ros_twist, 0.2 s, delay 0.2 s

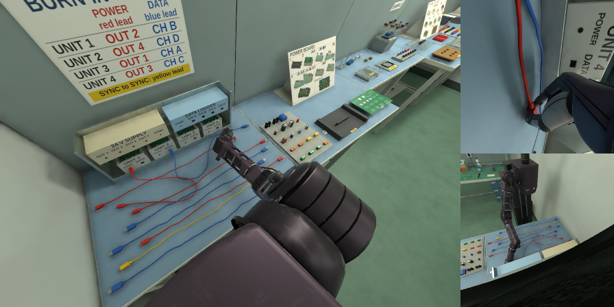R 485 -454 871, -15 -73 -67, 98 -21 0, 2, tips 13 27 104, 14 48 106, 6 36 60, -8 33 54, -18 33 48. Base. Head -45 55. Camera 101 -54 1525, 41 -40 -82, -71 -71 0

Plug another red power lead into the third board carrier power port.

twist: {linear: {x: 0.000, y: 0.004, z: 0.123}, angular: {x: 0.00, y: 0.00, z: 0.02}}
gripper: {position: 0.000}
thumb: {thumb_x: 0.000, thumb_y: 0.000, thumb_z: 0.000}
index: {index_x: 0.000, index_y: 0.000, index_z: 0.000}
middle: {middle_x: 0.000, middle_y: 0.000, middle_z: 0.000}
ring: {ring_x: 0.000, ring_y: 0.000, ring_z: -0.005}
little: {little_x: -0.005, little_y: 0.000, little_z: -0.004}
cmd_vel: {linear: {x: 0.000, y: 0.000}, angular: {z: 0.00}}
head: {pan: 0.00, tilt: 0.00}
